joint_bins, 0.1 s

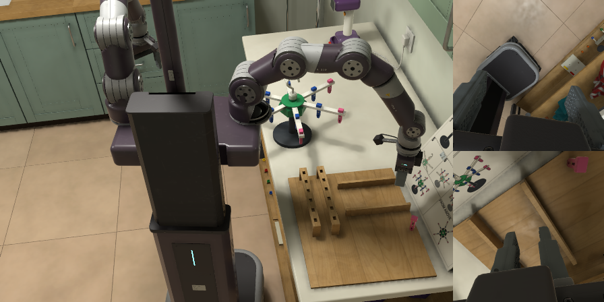R joints 99 52 22 71 0 35 5, -13 -654 142, 0 1 -100, -97 24 0, 26. L joints 5 13 32 101 0 34 35, 412 219 274, 0 0 -100, 64 -77 0, 94. Torso joints 838. Base. Camera -1192 -293 1363, 73 11 -68, 8 -99 -7

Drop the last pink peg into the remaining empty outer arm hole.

136 143 121 112 128 136 128 70 128 128 128 128 128 128 128 255 128 128 128 128
